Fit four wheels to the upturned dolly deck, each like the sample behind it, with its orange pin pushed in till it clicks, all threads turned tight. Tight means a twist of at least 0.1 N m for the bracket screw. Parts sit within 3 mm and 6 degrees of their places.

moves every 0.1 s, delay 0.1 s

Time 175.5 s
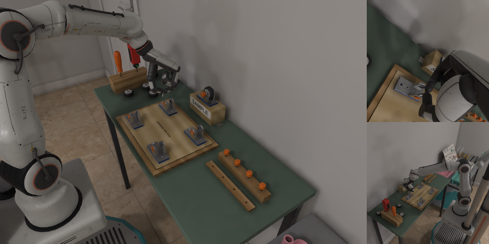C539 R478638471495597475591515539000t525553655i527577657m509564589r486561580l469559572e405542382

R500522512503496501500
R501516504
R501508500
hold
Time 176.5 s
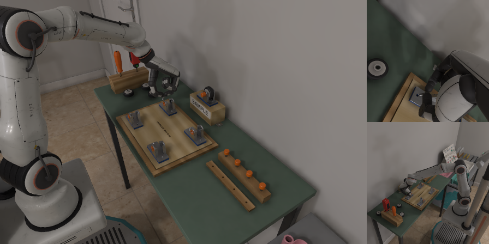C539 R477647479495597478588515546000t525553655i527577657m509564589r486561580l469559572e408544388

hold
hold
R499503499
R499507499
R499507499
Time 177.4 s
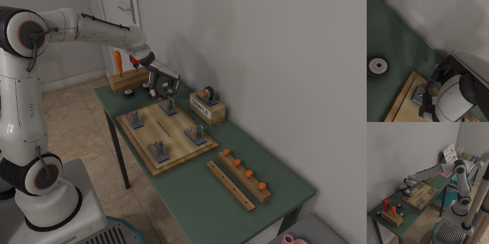C539 R477651479495597478588515546000t525553655i527577657m509564589r486561580l469559572e408544388

R502504497
R502503497
R502502498500500499500
R500501499498500495500
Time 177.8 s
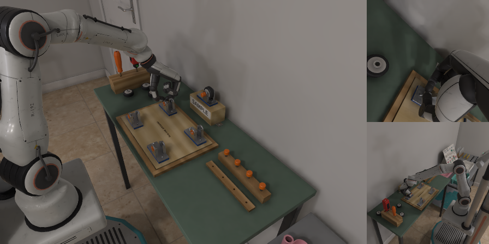C539 R478653478495597478588515546000t525553655i527577657m509564589r486561580l469559572e409545389

R497500500496500491500
R495499501494499488500
R495499501492499485500
R495499502492500484500
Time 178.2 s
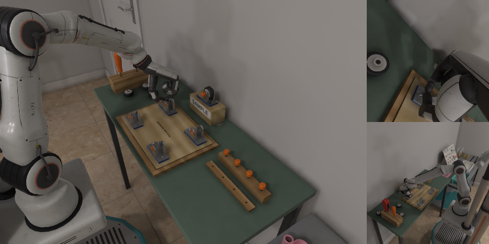C539 R478653478507596473589507546000t525553655i527577657m509564589r486561580l469559572e407545391

R495499502493500486500
R498500500496500492500
R500500499498500497500
R500499499
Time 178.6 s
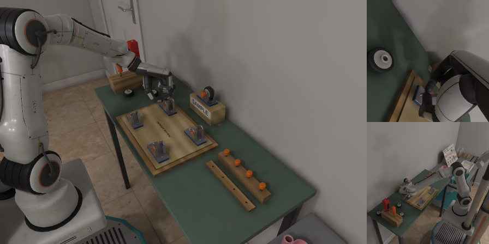C539 R477653479525590465589493546000t525553655i527577657m509564589r486561580l469559572e405546395

hold
hold
hold
R500500499
R500501499
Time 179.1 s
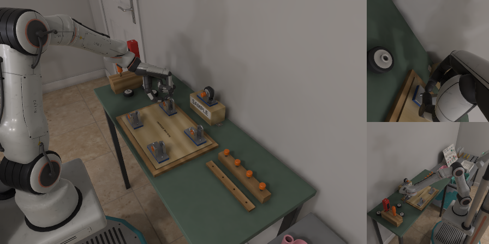C539 R477653479525590464589493546000t525553655i527577657m509564589r486561580l469559572e405546396

R500502499
R500503498
R500503499
R500503499
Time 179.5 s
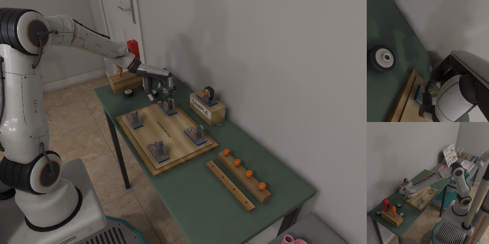C539 R477654479525590464589493546000t525553655i527577657m509564589r486561580l469559572e405547396

hold
hold
R500501498t501504498i501495497
Rt500501499i500498499
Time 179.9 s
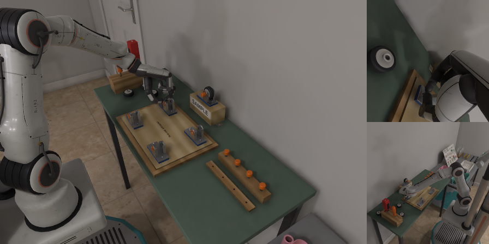C539 R477654479525590464589493546000t524553655i527577657m509564589r486561580l469559572e405547396

R500500498t500499500i500501500
R500499499t500499500i500502500
Rt500498500i500503500
R500497499t500497500i499504500m500500501r500500501l500500501
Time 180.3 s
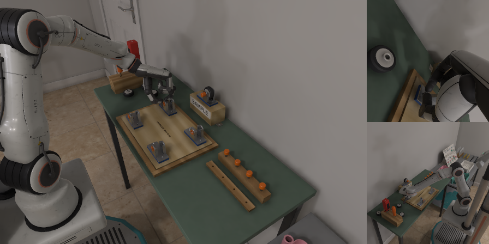C539 R477654479525590464589493546000t524552655i527578657m509564589r486561580l469559572e405547396

R500492499t500492500i498509500m500499507r500500504l500500504
R500485499i499509500m500499508r500499506l501497507
R499476499t500496500i499506500m500500508r500498505l502495506
R499468499m500500504r500495506l501498506
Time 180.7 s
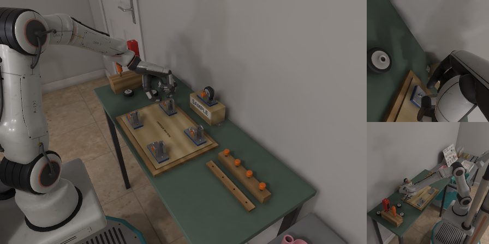C539 R477650479525590464589493546010t524544655i525588657m509563596r486560585l469557578e405546395

R500458499m500500503r500497506l501499505
R500450499m500500503r500499506
R500446499m500500503r500500503
R500445499m500500503r500500502l500500501
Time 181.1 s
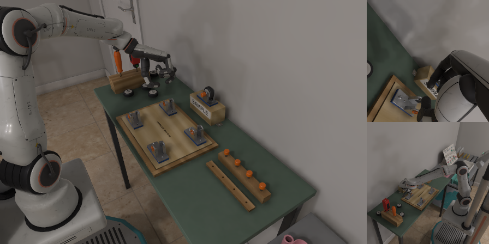C539 R477628479526590465589493546011t524544655i525589657m509563601r486557593l470555584e402543387

R500446499m500500503
R500445499
R500447499m500499502
R500452499
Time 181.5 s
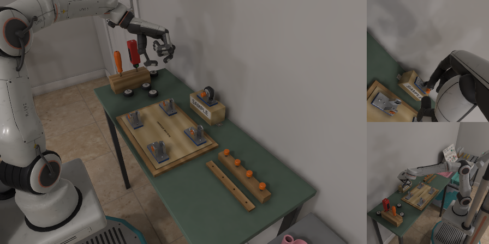C539 R477607479526590465588493546010t524544655i525589657m509563604r486557593l469555585e401542384

R500462499m500499501
R500474499
R501488499
R501496499
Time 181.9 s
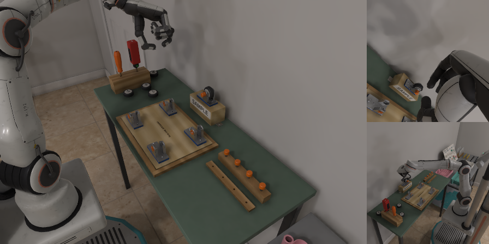C539 R477592479526590465588493546010t524544655i525589657m509562605r486557593l469555585e401542384

hold
hold
B500503500
B499510500
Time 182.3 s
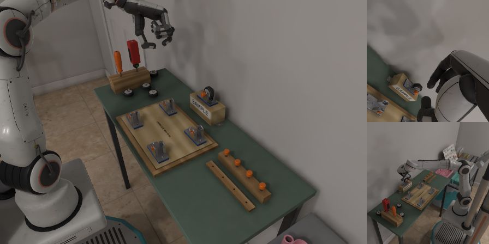C539 R477592479526590464589493546010t524544655i525589657m509562605r486557593l469555585e401542384

B499519500
B499529500
R499500500500500500500 B498538500
B498546500
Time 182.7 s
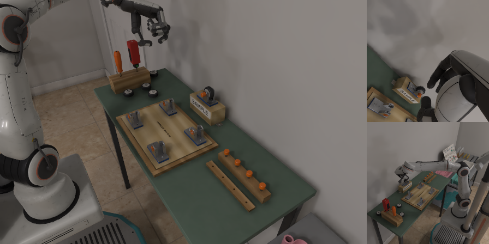C539 R472592487525590464589493546010t524544655i525589657m509562605r486557593l469555585e397542391

B498553500
B497558500
B497563501
B497565501
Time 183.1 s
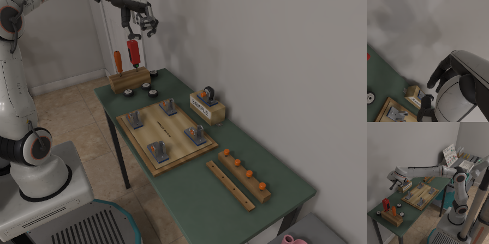C539 R458592507525590464589493546010t524544655i525589657m509562605r486557593l469555585e384542410

B497566500
B497567500
B497564500
B497561500
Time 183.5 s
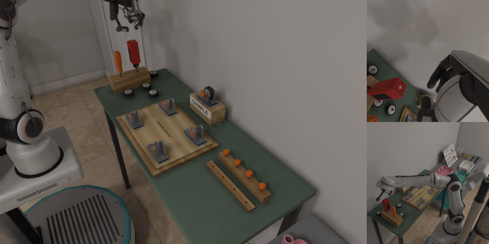C539 R441592532525590464588493546010t524544655i525589657m509562605r486557593l469555585e368542434

B497555500
B498550500
B498543500
B499534500
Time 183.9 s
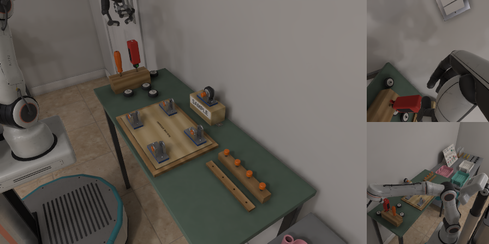C539 R428592552526590464589493546010t524544655i525589657m509562605r486557593l469555585e354542455

B499525500
B499515500
hold
hold
